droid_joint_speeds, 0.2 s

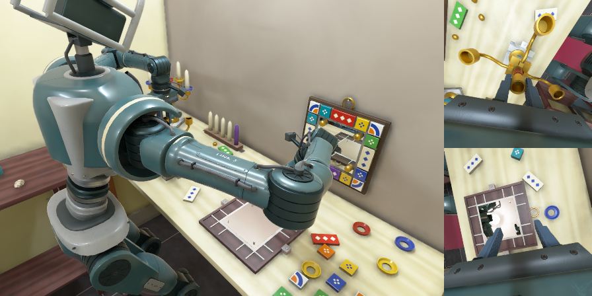R joints 89 77 -100 101 -68 71 -71, 417 -334 152, 0 42 -91, 100 0 0, 67. L joints 90 47 -83 136 95 -94 -170, 302 143 220, 0 -1 -100, -98 -20 0, 28. Torso joints 404. Base. Camera -180 -712 707, 57 63 -53, 75 -66 1

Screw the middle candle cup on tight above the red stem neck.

[0.00, 0.00, 0.00, 0.00, 0.00, 0.00, 0.00, 0.39, 0.00, 0.00, 0.00, 0.00, 0.00, 0.00, 0.81, 0.65, 0.000, 0.000, 0.000, 0.00]
